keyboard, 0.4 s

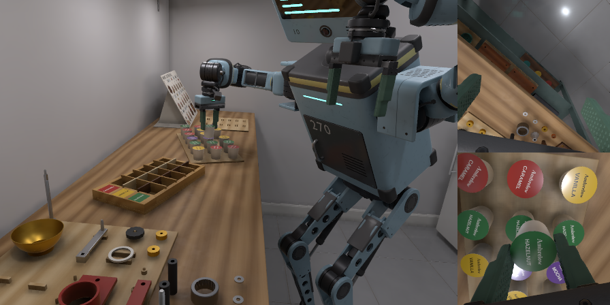R -62 301 1227, -1 100 1, -82 0 -57, 44. L 249 93 620, 0 100 0, 45 0 -89, 110. Base. Camera 421, 2 31 95, 100 -5 0

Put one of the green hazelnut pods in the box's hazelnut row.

R> a23 s92 e5 x3
